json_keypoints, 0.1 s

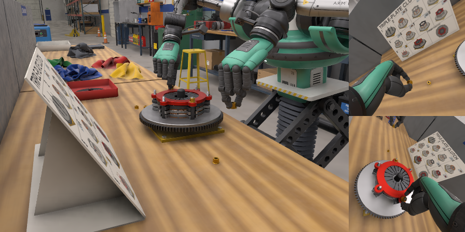R 448 -83 121, 0 0 -100, 61 79 0, 9, tips 15 30 124, 15 64 125, 6 43 73, -10 41 65, -21 39 59. L 447 288 159, 0 -2 -100, -98 -17 0, 1, tips 15 -36 124, 16 -59 125, 7 -45 63, -10 -43 56, -22 -42 51. Base. Camera 797 820 342, -35 -88 -32, -93 37 -1
{"right": {"points": [447.6, -82.3, 241.0, 438.8, -94.5, 121.0, 456.5, -71.4, 120.9], "thumb": [14.6, 29.7, 124.3], "index": [15.5, 64.1, 125.2], "middle": [6.5, 43.5, 73.3], "ring": [-9.7, 40.7, 65.5], "little": [-21.1, 38.7, 58.9]}, "left": {"points": [446.4, 290.1, 279.5, 436.4, 286.2, 159.5, 457.0, 289.9, 159.5], "thumb": [14.9, -36.2, 124.3], "index": [15.7, -58.9, 125.3], "middle": [6.9, -45.3, 62.8], "ring": [-10.3, -42.7, 55.6], "little": [-21.9, -41.6, 50.7]}, "base": [0.0, 0.0, 0.000]}

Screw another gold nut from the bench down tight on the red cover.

{"right": {"points": [449.6, -84.5, 240.6, 444.3, -98.1, 120.6, 453.6, -70.6, 120.6], "thumb": [14.1, 29.6, 124.3], "index": [15.4, 64.2, 125.8], "middle": [6.5, 43.5, 73.8], "ring": [-9.7, 40.0, 65.7], "little": [-21.1, 38.7, 59.4]}, "left": {"points": [446.7, 289.8, 279.3, 437.1, 286.1, 159.3, 456.9, 289.6, 159.3], "thumb": [16.4, -48.2, 120.2], "index": [17.8, -45.9, 120.9], "ring": [-10.6, -42.2, 56.1], "little": [-21.2, -40.8, 51.5]}, "base": [0.1, 0.0, 0.000]}
